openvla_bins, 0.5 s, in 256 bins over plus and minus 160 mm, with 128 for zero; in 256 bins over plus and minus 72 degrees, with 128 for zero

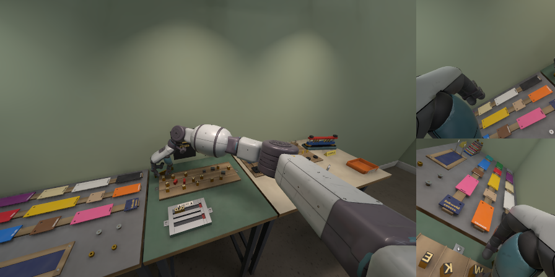R -251 190 764, -4 88 47, -97 7 -22, 13, tips 21 35 153, 23 81 155, 8 54 93. L -508 17 216, 0 88 48, 35 45 -82, 119, tips 22 14 152, 30 -130 154, 6 -130 154. Camera 597, 0 -88 -48

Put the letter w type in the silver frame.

128 141 136 128 129 128 27 128 128 128 128 128 128 128 128 128 128 128 128 128 128 128 255 128 128 128 128 128 128 128 128 128
